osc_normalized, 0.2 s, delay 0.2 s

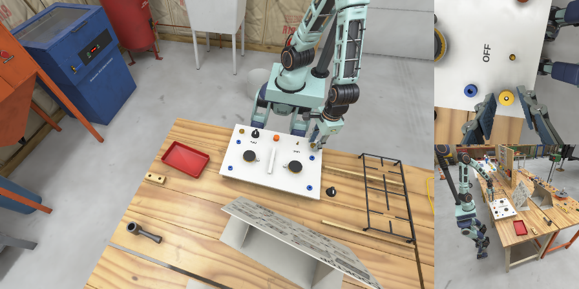R 332 152 949, -1 -1 -100, -91 -41 1, 38. Base. Camera 934 -41 1717, -52 -22 -82, -31 95 -6

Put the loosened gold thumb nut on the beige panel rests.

[0.002, -0.004, -0.001, 0.004, 0.003, -0.004, 0.82, 0.000, 0.000, 0.000]
